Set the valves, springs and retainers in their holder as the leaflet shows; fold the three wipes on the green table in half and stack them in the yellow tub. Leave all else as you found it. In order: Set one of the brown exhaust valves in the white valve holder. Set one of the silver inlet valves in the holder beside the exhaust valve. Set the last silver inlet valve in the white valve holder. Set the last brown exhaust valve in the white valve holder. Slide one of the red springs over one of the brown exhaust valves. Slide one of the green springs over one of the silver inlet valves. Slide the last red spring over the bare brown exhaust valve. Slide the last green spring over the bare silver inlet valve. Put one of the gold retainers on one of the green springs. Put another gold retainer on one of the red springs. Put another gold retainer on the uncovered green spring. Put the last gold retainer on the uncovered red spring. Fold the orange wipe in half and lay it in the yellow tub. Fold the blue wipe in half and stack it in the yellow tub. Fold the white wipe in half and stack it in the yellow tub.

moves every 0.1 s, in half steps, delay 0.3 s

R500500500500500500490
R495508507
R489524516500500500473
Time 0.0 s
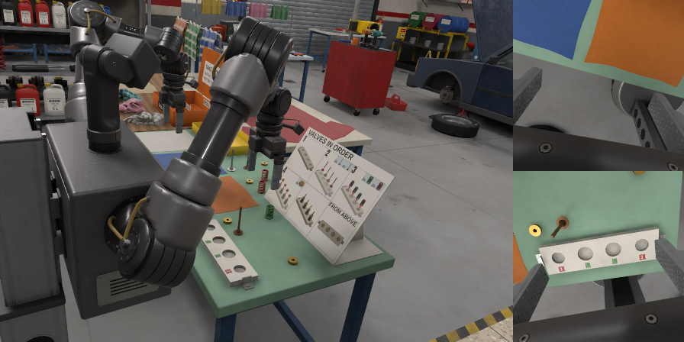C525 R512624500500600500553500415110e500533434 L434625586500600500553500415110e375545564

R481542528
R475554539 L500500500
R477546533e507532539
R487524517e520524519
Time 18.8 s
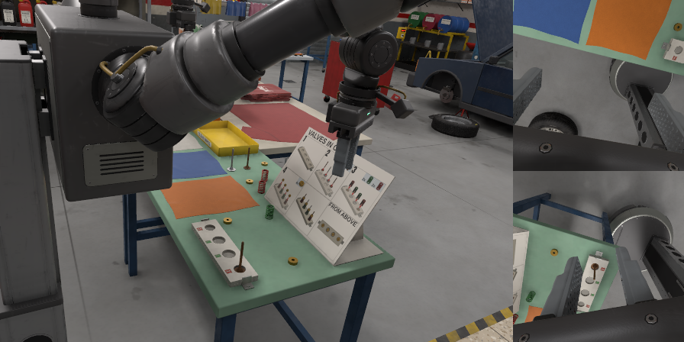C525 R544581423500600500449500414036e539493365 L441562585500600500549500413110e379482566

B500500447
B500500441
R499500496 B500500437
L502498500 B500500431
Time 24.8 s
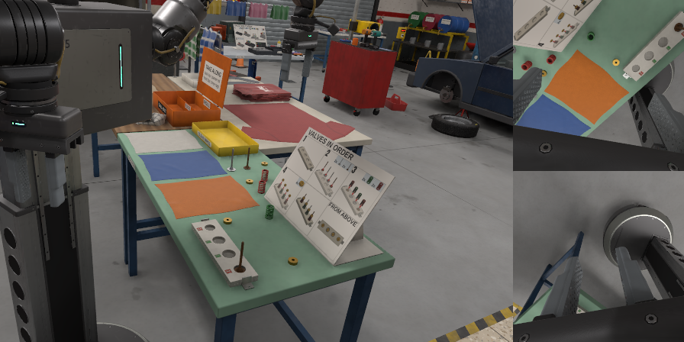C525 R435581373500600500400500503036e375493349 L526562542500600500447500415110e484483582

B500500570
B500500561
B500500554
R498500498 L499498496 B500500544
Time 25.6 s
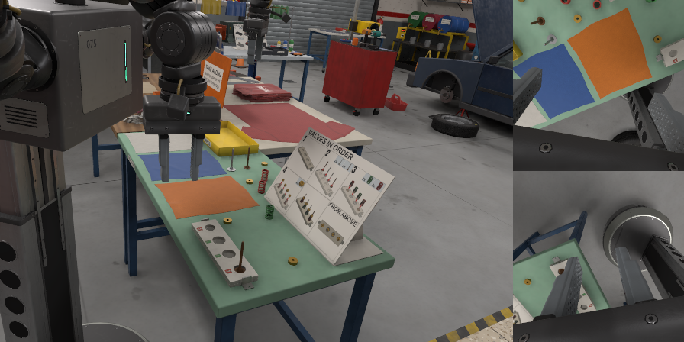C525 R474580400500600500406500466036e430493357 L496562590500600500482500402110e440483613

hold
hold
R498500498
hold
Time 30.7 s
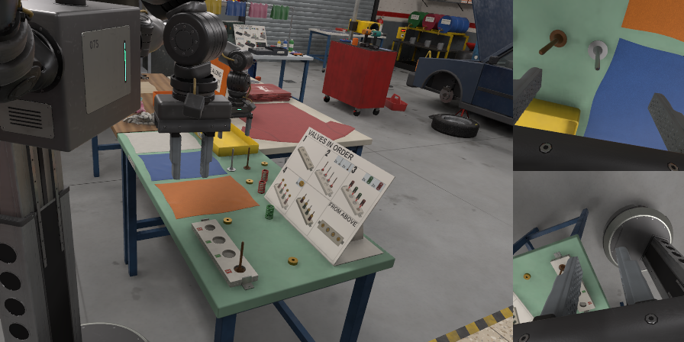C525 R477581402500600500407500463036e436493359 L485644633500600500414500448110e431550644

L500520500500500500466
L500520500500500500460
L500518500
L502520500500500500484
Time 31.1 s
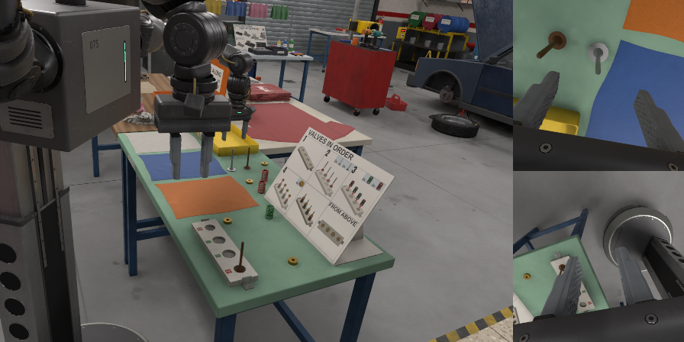C525 R477581402500600500407500463036e436493359 L485648633500600500414500448071e432551643

L502528500
L500536498
L500542500
L500544500500500500496
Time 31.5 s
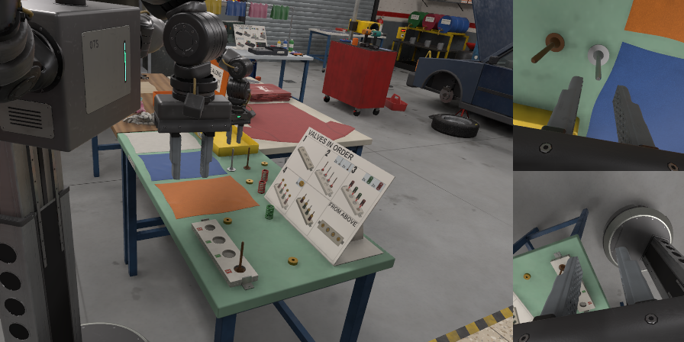C525 R477581402500600500407500463036e436493359 L485652633500600500414500448033e433552643

L500542500
L500536500
L500526500
L500516498
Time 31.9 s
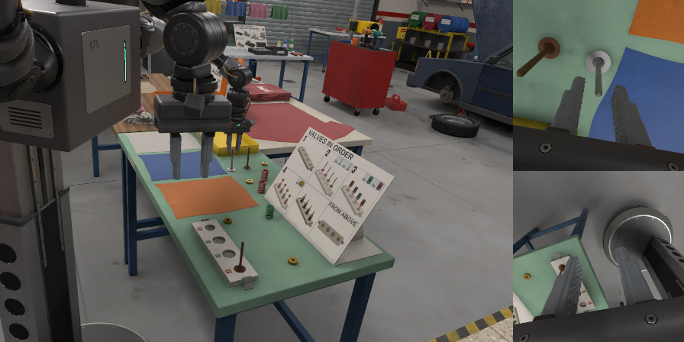C525 R477581402500600500407500463036e436493359 L486661633500600500414499448029e437554642

L498508500
hold
L500500500
hold
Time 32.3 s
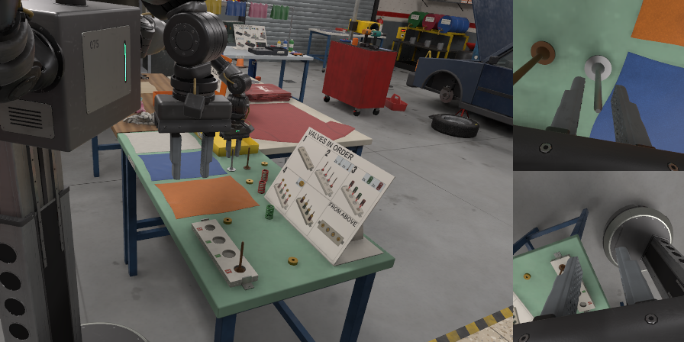C525 R477581402500600500407500463036e436493359 L485666633500600500414500448029e439556641

hold
L500500500500500500471
hold
hold
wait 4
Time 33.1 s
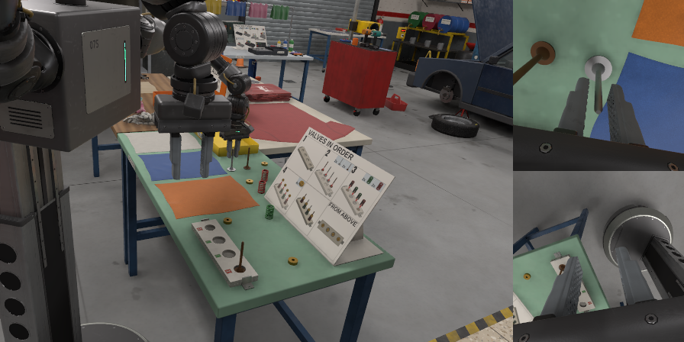C525 R477581402500600500407500463036e436493359 L486666633500600500414500448014e440557641

hold
L500478500
L500454498
L499434494
L499426484500502500500
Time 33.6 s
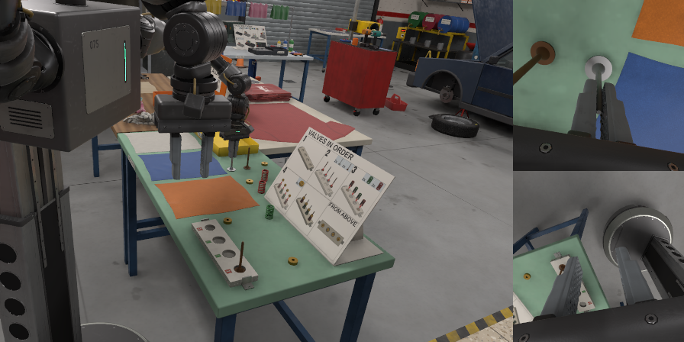C525 R477581402500600500407500463036e436493359 L485666633500600500414500448006e440557641

L501440463500504500500
L503462440500508500500
L504484420500510500500
L504494410500510500500
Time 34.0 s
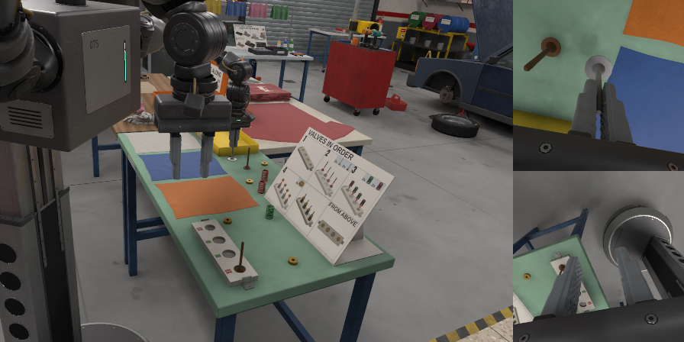C525 R477580403500600500407500463036e436493359 L486652631500600500414500449006e435553643

L503498404500510502500
L503498404500510500500
L503500402498510500500e555508480
L503500402498510500500e564508472
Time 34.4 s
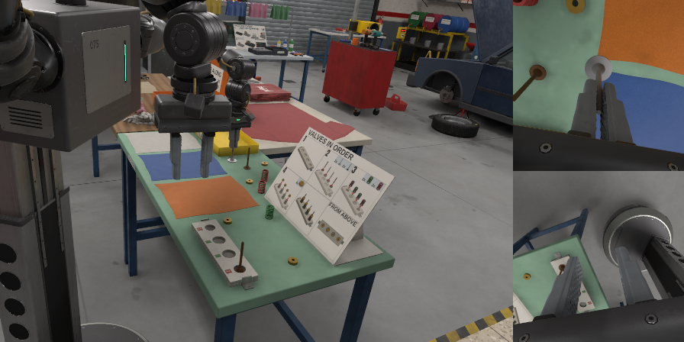C525 R477581402500600500407500463036e436493359 L486649615501600501411501455006e438553642

L505498404500512500500
L503498402500512500500
L503498402498510500500
L503498402498510502500e582506447
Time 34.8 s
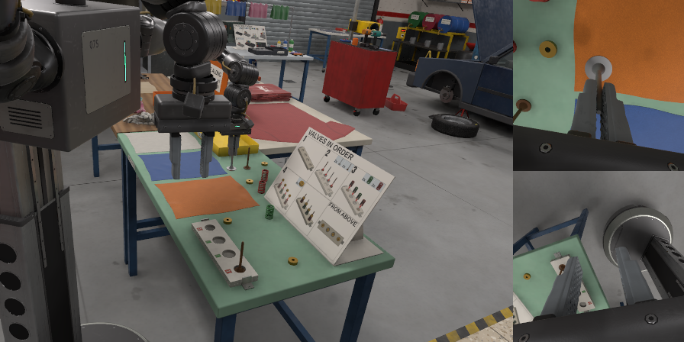C525 R477580402500600500407500463036e436493359 L487649595500600500408500461006e449555637

L503500404500510502500e590492437
L505500404500510500500e591484429
L505500404500510500500e584494424
L505502404500510500500e582492414
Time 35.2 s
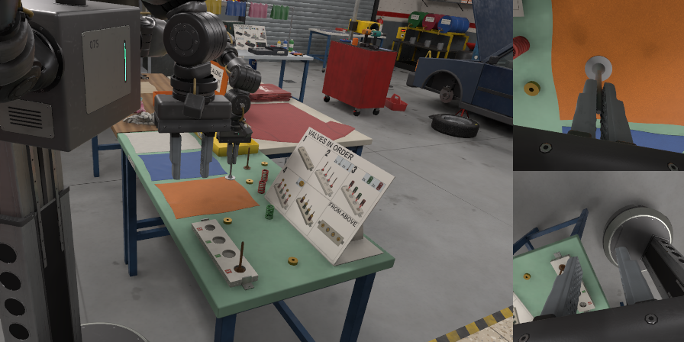C525 R477581403500600500407500463036e436493359 L487649575500600500405500468006e464558628

L507504405500510500500e577494407
L508504407498508500500e565498409
L507506405498508500500
L507506403500510500500
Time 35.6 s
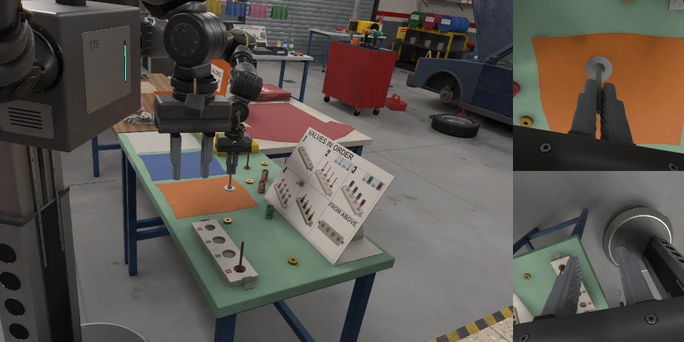C525 R477581402500600500407500463036e436493359 L488649555500600500403500475006e483556612

L507506405500510500500e550490395
L507504403500510500500e544488394
L509504405500508500500e534494396
L507506405498508500500
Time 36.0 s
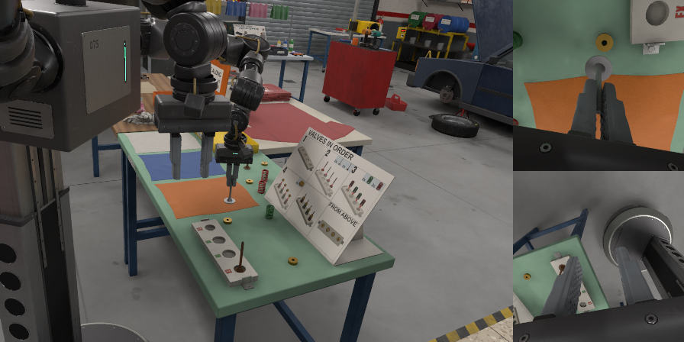C525 R477581403500600500407500463036e436493359 L490651535500600500402500482006e495557592

L507506405498510498500
L507506405500510498500
L507506405500508500500
L507504405500508500500
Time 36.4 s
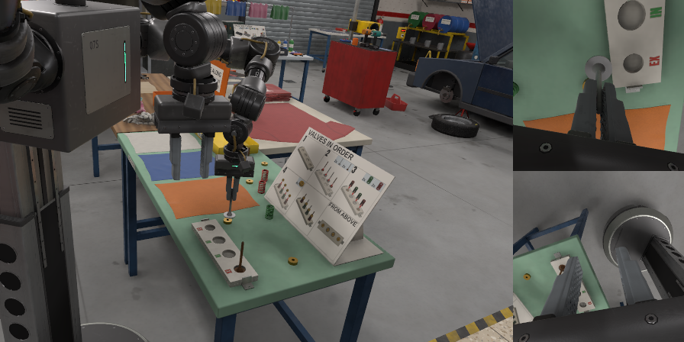C525 R477581402500600500407500463036e436493359 L492652515500600500401500488006e503556571

L508504411500508500500
L506504422500508500500e496500423
L504504442498506498500e496498442
L503502461498504498500
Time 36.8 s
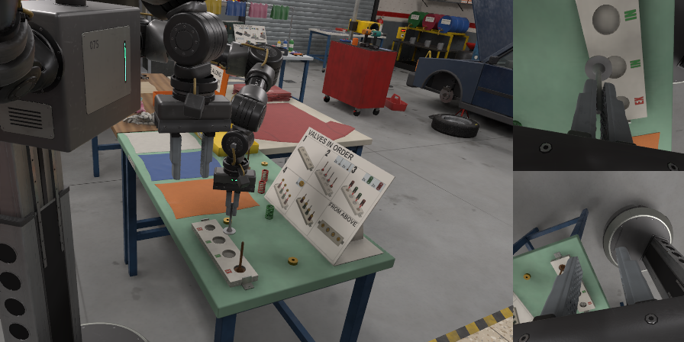C525 R477581402500600500407500463036e436493359 L493653496500600500400500494006e505558551

L503500481
L501498494
hold
hold
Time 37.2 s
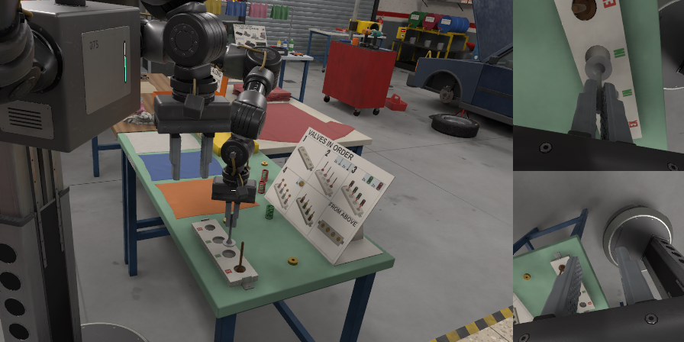C525 R477581402500600500407500463036e436493359 L494654484500600500400500498006e504558539

hold
L500504502
L502508502
L502510502
L500510500
L500510500
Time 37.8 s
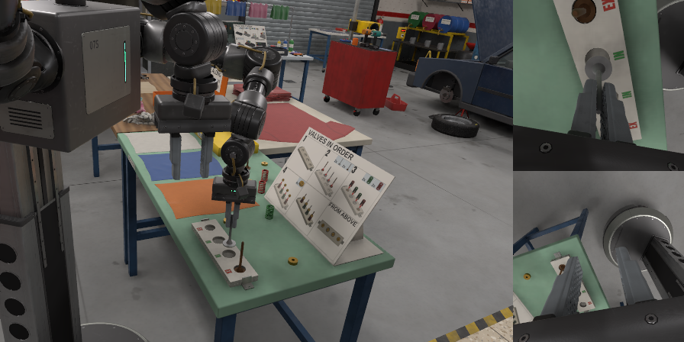C525 R477581402500600500407500463036e436493359 L494654484500600500400500498006e504559538

L500510500
L500510500
L500510500
L500510500
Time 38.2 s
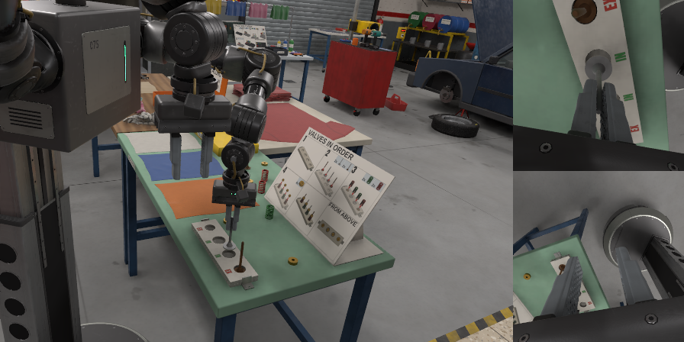C525 R477581402500600500407500463036e436493359 L494656484500600500400500498006e503560538

L500510500
L498510500
L498510500
L500508500
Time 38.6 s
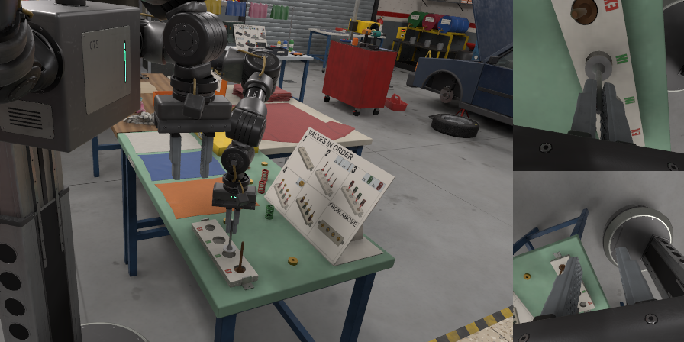C525 R477581402500600500407500463036e436493359 L494658484500600500400500498006e503562538

L502506500
L500506500
L500506500
L500506500
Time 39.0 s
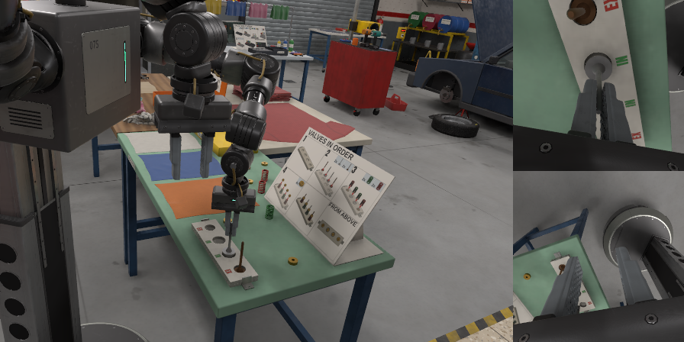C525 R477581402500600500407500463036e436493359 L494661484500600500400500498006e503563538

L500506500
L498508500
L498506500
L500504500
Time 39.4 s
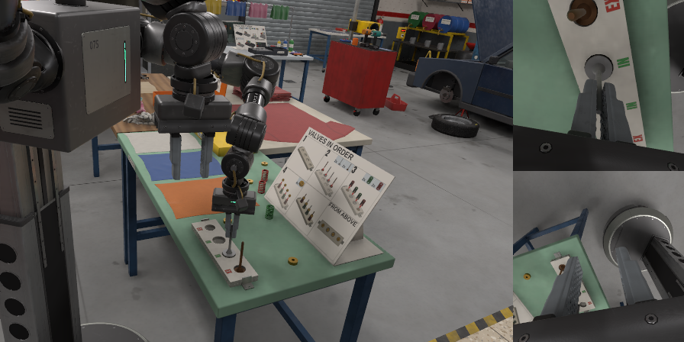C525 R477581402500600500407500463036e436493359 L494662484500600500400500498006e503564537

L500502500
L500502502
L500502502
L500502500
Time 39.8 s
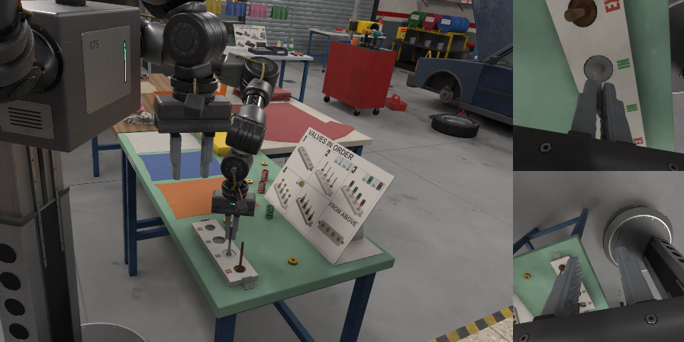C525 R477581402500600500407500463036e436493359 L494663484500600500400500498006e503565537

L498502500
L498502500
L500502500
L500502500
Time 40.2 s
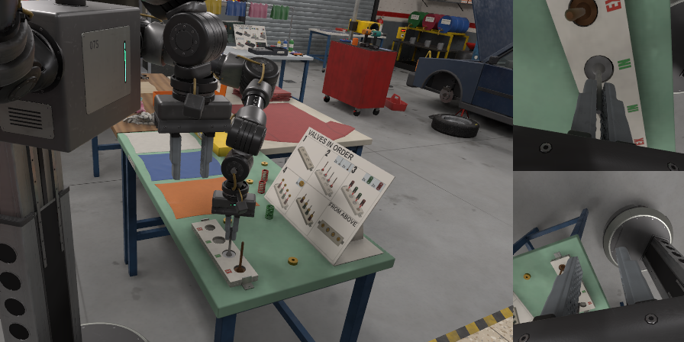C525 R477581402500600500407500463036e436493359 L494664484500600500400500498006e502566537

L500502500
L500500500
hold
hold
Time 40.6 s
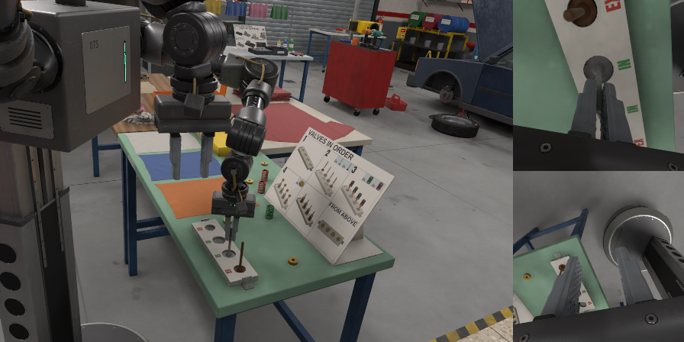C525 R477581402500600500407500463036e436493359 L494664484500600500400500498006e502566537

hold
hold
hold
L500500500500500500522
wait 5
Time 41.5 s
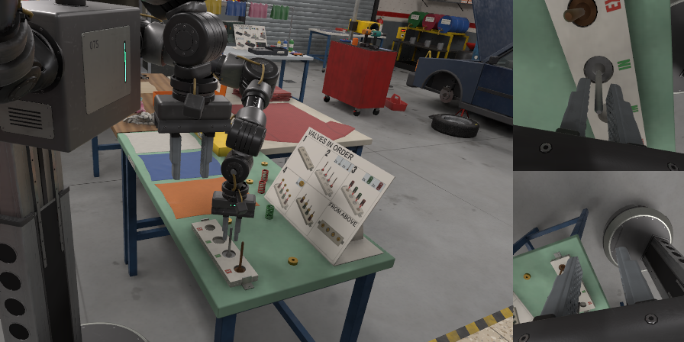C525 R477581402500600500407500463036e436493359 L494664484500600500400500498026e502566537

L500478500
L500456502
L501436506
L501430514
L503442536500496500500
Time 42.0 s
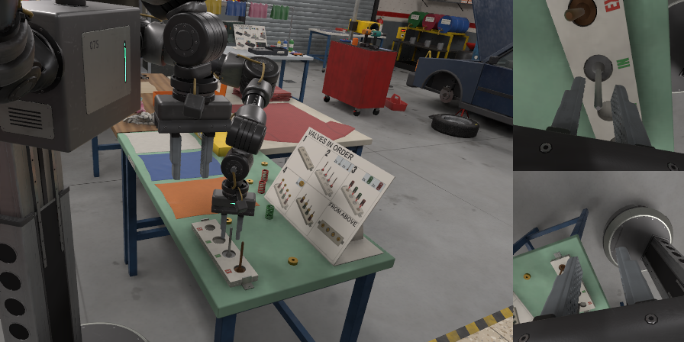C525 R477581402500600500407500463036e436493359 L494661484500600500400500498028e503565537

L505464560500494500500
L508486580500490502500
L508496590500490502500e501486581
L509500594502490500500e496490590
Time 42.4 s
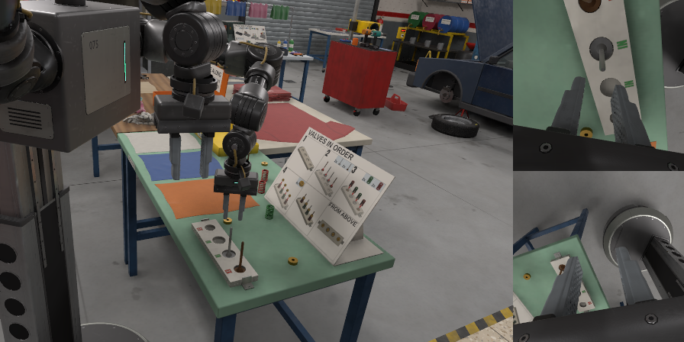C525 R477581402500600500407500463036e436493359 L495649489500600500400500496028e504556542

L509498594502490500500e492492589
L507500594500488500500e485496596
L507500594500488500500
L507500594500490500500
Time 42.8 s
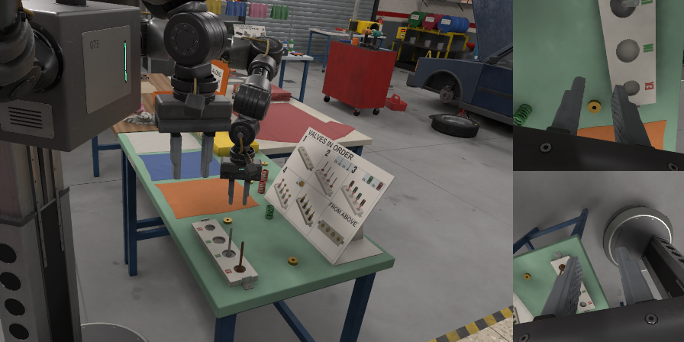C525 R477580403500600500407500463036e436493359 L497648508500600500401500489028e505554559

L509500596500490502500
L509498594500490500500
L509498592502490500500
L507500592502490500500e460490580
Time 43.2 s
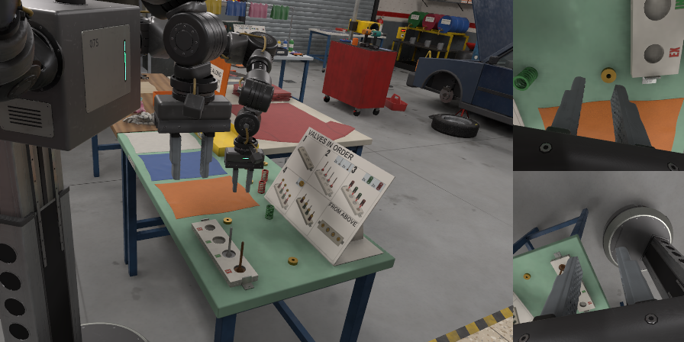C525 R477581402500600500407500463036e436493359 L498648527500600500402500482028e501553579

L509500592500488500500e455490577
L509498594500488500500e451490576
L509498594500490500500
L509500596500490500500
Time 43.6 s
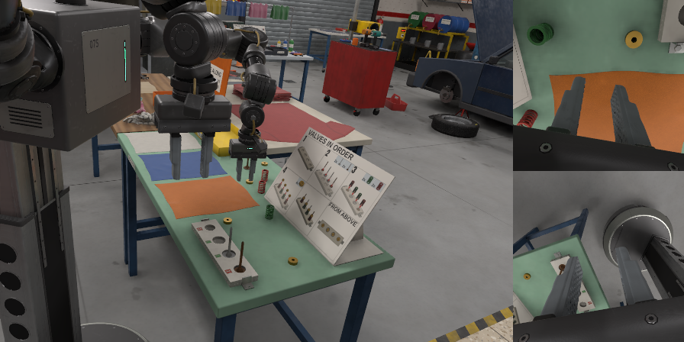C525 R477581402500600500407500463036e436493359 L500648546500600500403500474028e493552598

L509500594500490500500
L509498594502488500500
L509498592502490500500
L509498592502490500500
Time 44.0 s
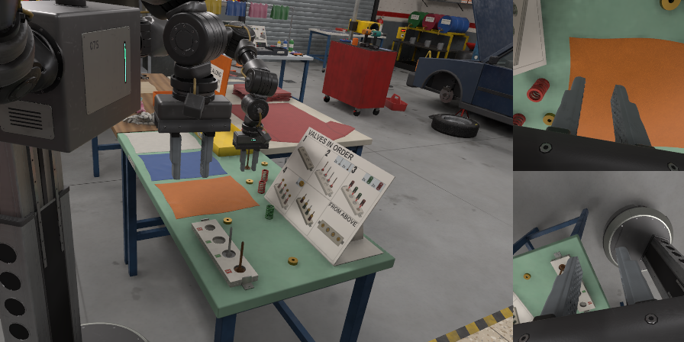C525 R477580402500600500407500463036e435493359 L502648566500600500406500467028e482550613

L513500591500490500500e456492538
L524502587500490500500
L539504580500492500500
L553506570502494500500
